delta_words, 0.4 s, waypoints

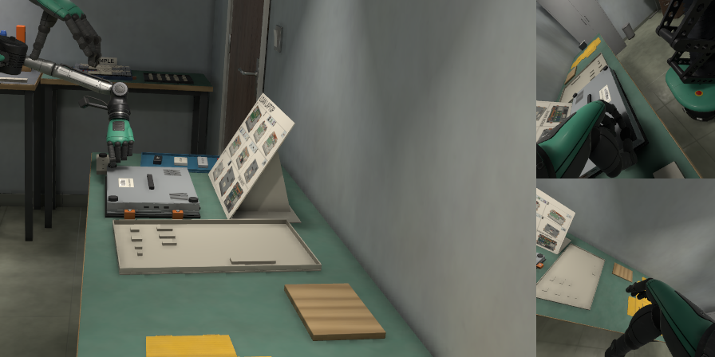R -373 215 1495, 0 100 0, 100 0 -6, 96, tips 15 -12 123, 21 106 124, 4 106 125, -13 107 122, -28 104 102. L -397 618 2158, 1 100 1, -20 -1 98, 10, tips 18 -29 107, 18 -64 108, 7 -45 63, -10 -43 56, -22 -41 51. Base. Camera 658, 2 27 96, 100 -8 0

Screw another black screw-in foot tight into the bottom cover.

R right 0 L near 2 cw 51 tipleft 1 close 10t500490495i502511495m500500500r500500500l501501501 B500500500
